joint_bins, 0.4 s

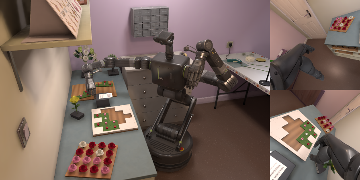R joints 96 68 -75 77 112 -75 -46, 547 -408 161, 0 -1 -100, 60 80 -1, 17, tips 15 24 125, 15 70 126, 6 43 74, -10 40 66, -22 39 60. L joints 116 57 -47 99 82 -116 36, 453 329 420, 0 0 -100, -100 0 0, 96, tips 15 12 123, 21 -106 124, 4 -106 125, -13 -107 122, -28 -104 102. Torso joints 177. Base. Camera 1548 667 973, -73 -50 -48, -55 83 -3

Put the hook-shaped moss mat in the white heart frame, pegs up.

122 160 135 119 125 132 134 46 128 128 128 128 128 128 128 128 128 128 128 128 128 128 128 128 128 128 128 128 128 128 255 128 128 128 128 128 128 128 128 128 128 128 128 128 128 128 128 128 128 128
